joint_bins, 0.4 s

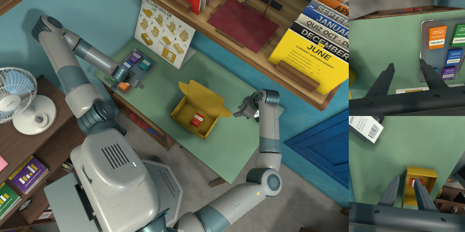R joints 74 6 -73 65 81 -88 -59, 680 64 254, -11 24 -97, -91 -41 0, 40. L joints 28 98 -81 131 26 -43 91, 322 550 132, 32 13 -94, -38 92 0, 68. Torso joints 838. Base. Camera 166 -136 1369, 18 30 -94, 86 -52 0

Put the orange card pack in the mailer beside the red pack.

128 128 128 128 128 128 128 79 130 135 98 91 102 179 139 135 128 128 128 128
